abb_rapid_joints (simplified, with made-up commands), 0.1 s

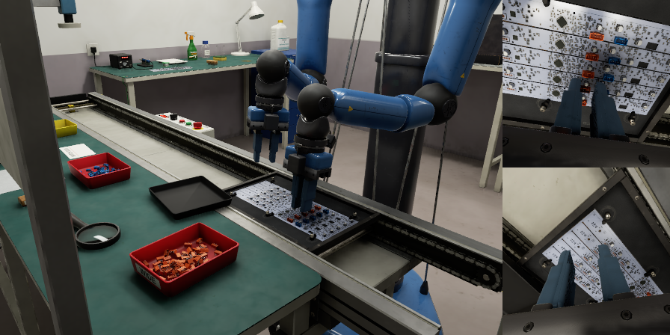R joints -14 -8 122 -3 -108 -36, 385 -147 862, 10 -2 -99, -76 64 -9, 30. L joints -29 8 94 -2 -96 19, 463 17 812, 12 -2 -99, 17 99 0, 16. Torso joints 692. Base. Camera 1154 443 1215, -72 -59 -37, -64 77 0
T_ROB_R: MoveAbsJ [-14.5,-8.2,121.6,-2.7,-108.1,-36.3], v10, fine, tool0;
T_ROB_R: g_MoveTo 29.6;
T_ROB_L: MoveAbsJ [-28.6,8.0,94.4,-2.3,-95.6,18.6], v10, fine, tool0;
T_ROB_L: g_MoveTo 15.6;
Set_torso [692.3];
Set_base [0.0,0.0,0.0];

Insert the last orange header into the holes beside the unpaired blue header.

T_ROB_R: MoveAbsJ [-14.6,-8.2,121.7,-2.7,-108.3,-36.2], v10, fine, tool0;
T_ROB_R: g_MoveTo 69.6;
T_ROB_L: MoveAbsJ [-28.8,4.4,103.6,-2.9,-100.3,18.5], v400, fine, tool0;
T_ROB_L: g_MoveTo 55.6;
Set_base [0.0,0.1,0.0];
